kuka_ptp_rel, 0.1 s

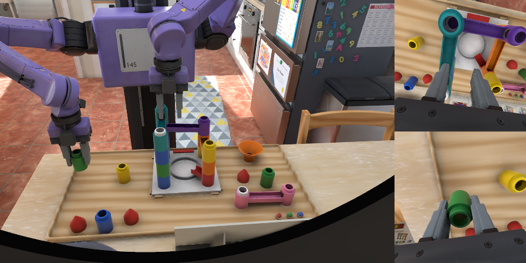R joints 122 56 50 120 75 83 -146, 436 -228 843, 1 0 -100, 3 100 0, 36. L joints 145 12 47 104 -16 -75 71, 436 34 969, 1 0 -100, 11 99 0, 38. Torso joints 663. Base. Camera 1100 -37 1349, -81 18 -55, 20 98 2

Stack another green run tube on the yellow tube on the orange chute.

R: PTP_REL {A1 1.03, A2 -2.46, A3 1.98, A4 -1.28, A5 2.06, A6 1.90, A7 0.79}
R: GRIP(0.2)
L: PTP_REL {A1 0.35, A2 2.27, A3 -2.07, A4 0.75, A5 -1.37, A6 0.32, A7 -1.78}
